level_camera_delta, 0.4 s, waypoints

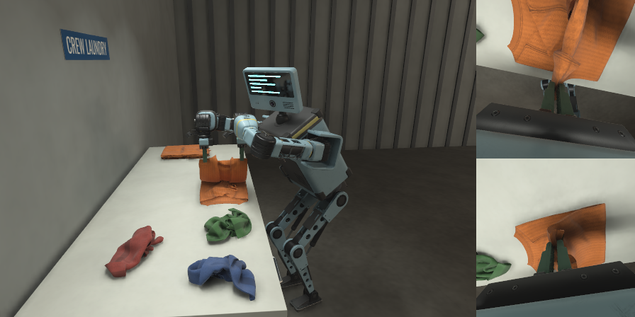R -184 503 1624, 0 100 -1, -6 1 100, 8. L 10 502 1635, 0 100 0, -5 0 100, 7. Base. Camera 1489, -1 29 96, 100 2 0

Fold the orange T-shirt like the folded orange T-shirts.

R500500501500500500496 L500500501500500500499 B501503500
